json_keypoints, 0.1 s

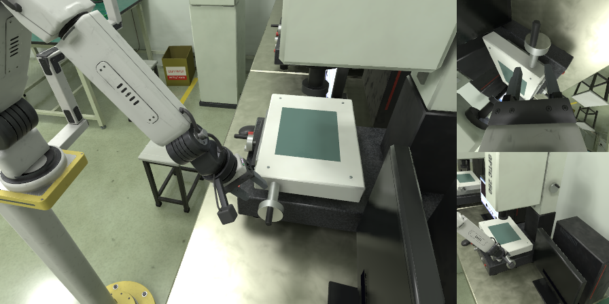R 610 30 286, 54 28 -79, -75 -27 -60, 37. Camera 671 -380 755, -19 73 -66, 98 22 -4
{"arm": {"points": [544.9, -3.1, 381.6, 631.1, 38.2, 303.6, 588.1, 22.4, 268.9]}}

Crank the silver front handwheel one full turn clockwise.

{"arm": {"points": [528.6, 37.6, 393.0, 613.4, 80.8, 314.5, 574.1, 56.9, 280.0]}}
